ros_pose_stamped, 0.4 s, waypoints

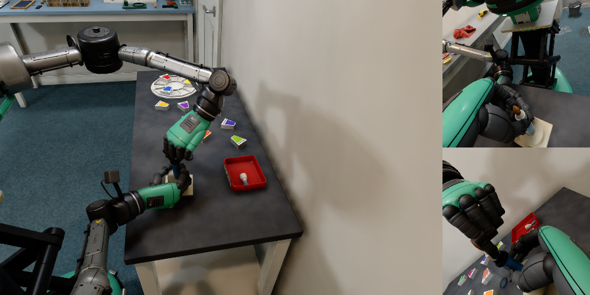R 479 164 880, 33 93 -14, 94 -34 -5, 16, tips 14 30 125, 24 60 125, 5 62 126, -10 43 55, -22 42 51. L 479 168 928, -19 20 -96, 74 67 0, 4, tips 19 -32 124, 16 -58 125, 6 -45 62, -10 -43 56, -22 -42 51. Camera 485 -375 1409, 16 75 -65, 98 -17 4
right_pose: {position: {x: 0.4790, y: 0.1640, z: 0.8796}, orientation: {x: -0.627, y: -0.419, z: -0.527, w: 0.393}}
right_gripper: {position: 0.0159}
right_thumb: {thumb_x: 0.0144, thumb_y: 0.0297, thumb_z: 0.1245}
right_index: {index_x: 0.0238, index_y: 0.0597, index_z: 0.1253}
right_middle: {middle_x: 0.0054, middle_y: 0.0617, middle_z: 0.1256}
right_ring: {ring_x: -0.0103, ring_y: 0.0427, ring_z: 0.0554}
right_little: {little_x: -0.0222, little_y: 0.0422, little_z: 0.0506}
left_pose: {position: {x: 0.4789, y: 0.1682, z: 0.9282}, orientation: {x: -0.400, y: -0.906, z: -0.055, w: 0.127}}
left_gripper: {position: 0.0044}
left_thumb: {thumb_x: 0.0193, thumb_y: -0.0318, thumb_z: 0.1242}
left_index: {index_x: 0.0158, index_y: -0.0578, index_z: 0.1251}
left_middle: {middle_x: 0.0063, middle_y: -0.0447, middle_z: 0.0623}
left_ring: {ring_x: -0.0100, ring_y: -0.0427, ring_z: 0.0558}
left_little: {little_x: -0.0219, little_y: -0.0417, little_z: 0.0507}

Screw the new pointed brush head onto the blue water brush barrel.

right_pose: {position: {x: 0.4798, y: 0.1630, z: 0.8783}, orientation: {x: -0.628, y: -0.419, z: -0.526, w: 0.392}}
right_gripper: {position: 0.0011}
right_thumb: {thumb_x: 0.0172, thumb_y: 0.0571, thumb_z: 0.1144}
right_index: {index_x: 0.0211, index_y: 0.0434, index_z: 0.1187}
right_middle: {middle_x: 0.0050, middle_y: 0.0528, middle_z: 0.1217}
right_ring: {ring_x: -0.0106, ring_y: 0.0421, ring_z: 0.0557}
right_little: {little_x: -0.0216, little_y: 0.0417, little_z: 0.0511}
left_pose: {position: {x: 0.4788, y: 0.1692, z: 0.9288}, orientation: {x: -0.428, y: -0.893, z: -0.060, w: 0.126}}
left_gripper: {position: 0.0000}
left_thumb: {thumb_x: 0.0178, thumb_y: -0.0586, thumb_z: 0.1137}
left_index: {index_x: 0.0210, index_y: -0.0331, index_z: 0.1136}
left_middle: {middle_x: 0.0062, middle_y: -0.0447, middle_z: 0.0623}
left_ring: {ring_x: -0.0103, ring_y: -0.0421, ring_z: 0.0561}
left_little: {little_x: -0.0216, little_y: -0.0417, little_z: 0.0506}
